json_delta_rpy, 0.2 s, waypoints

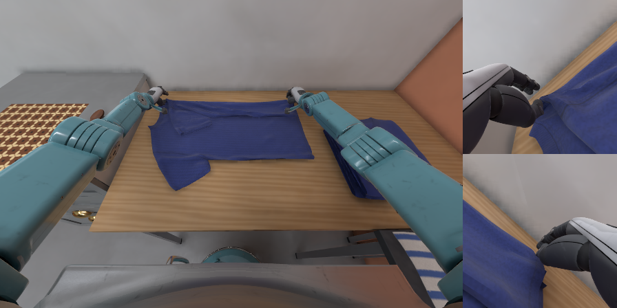R 794 -285 825, 42 0 -91, 91 -1 42, 1, tips 20 75 105, 21 91 125, 4 90 125. L 794 328 823, 42 0 -91, -91 0 -42, 30, tips 15 -62 113, 21 -106 124, 4 -110 125. Base. Head 0 55. Camera 160 0 1303, 57 0 -82, 0 -100 0

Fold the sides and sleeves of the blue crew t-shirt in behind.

{"right": {"thumb": {"thumb_x": 0.0, "thumb_y": -0.3, "thumb_z": 0.3}, "index": {"index_x": 0.0, "index_y": -0.5, "index_z": 0.0}, "middle": {"middle_x": 0.1, "middle_y": 0.2, "middle_z": 0.0}}, "left": {"position": {"x": 0.1, "y": 0.0, "z": -0.1}, "grip": 0.33, "thumb": {"thumb_x": 2.4, "thumb_y": 0.5, "thumb_z": 0.3}, "index": {"index_x": 0.0, "index_y": -2.9, "index_z": -1.2}, "middle": {"middle_x": 0.1, "middle_y": 0.2, "middle_z": 0.2}}}
